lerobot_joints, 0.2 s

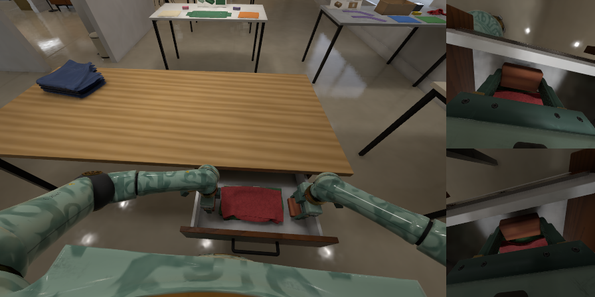R joints 29 50 -63 95 76 -73 -31, 356 -276 743, -1 15 -99, -100 -2 0, 74. L joints 46 22 -88 89 70 -88 9, 350 79 741, 0 -1 -100, 100 1 0, 74. Torso joints 392. Base. Camera 122 6 1420, 60 5 -80, 8 -100 0
{"right_j1.pos": 29.3, "right_j2.pos": 50.5, "right_j3.pos": -63.0, "right_j4.pos": 94.5, "right_j5.pos": 76.1, "right_j6.pos": -72.8, "right_j7.pos": -31.3, "right_grip.pos": 67, "left_j1.pos": 46.2, "left_j2.pos": 22.2, "left_j3.pos": -87.8, "left_j4.pos": 88.7, "left_j5.pos": 70.4, "left_j6.pos": -87.8, "left_j7.pos": 8.6, "left_grip.pos": 67, "t1.pos": 391.7, "forward.pos": 0.0, "left.pos": 0.0, "turn_left.pos": 0.0}

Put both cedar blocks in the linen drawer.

{"right_j1.pos": 28.8, "right_j2.pos": 49.2, "right_j3.pos": -63.1, "right_j4.pos": 92.2, "right_j5.pos": 75.1, "right_j6.pos": -71.3, "right_j7.pos": -32.7, "right_grip.pos": 58, "left_j1.pos": 45.3, "left_j2.pos": 21.5, "left_j3.pos": -87.9, "left_j4.pos": 86.3, "left_j5.pos": 69.0, "left_j6.pos": -85.6, "left_j7.pos": 7.0, "left_grip.pos": 58, "t1.pos": 391.8, "forward.pos": 0.0, "left.pos": -0.1, "turn_left.pos": 0.0}
